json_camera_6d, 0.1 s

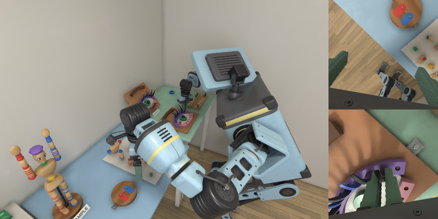R 159 -4 1329, 1 85 53, 90 -24 36, 8. L -91 196 626, -1 85 53, -9 -53 85, 110. Base. Camera 1492, -1 -85 -53
{"right": {"position": [0.159, -0.004, 1.329], "rotation": [-0.433, -0.478, 0.764, 0.901, -0.236, 0.363], "gripper": 0.008}, "left": {"position": [-0.091, 0.196, 0.626], "rotation": [-0.996, 0.039, -0.077, -0.086, -0.525, 0.847], "gripper": 0.110}, "base": [0.000, 0.000, 0.000]}

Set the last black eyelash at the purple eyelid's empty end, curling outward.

{"right": {"position": [0.159, 0.001, 1.332], "rotation": [-0.433, -0.479, 0.764, 0.901, -0.236, 0.363], "gripper": 0.000}, "left": {"position": [-0.091, 0.196, 0.626], "rotation": [-0.996, 0.039, -0.077, -0.086, -0.525, 0.847], "gripper": 0.110}, "base": [0.000, 0.000, 0.000]}
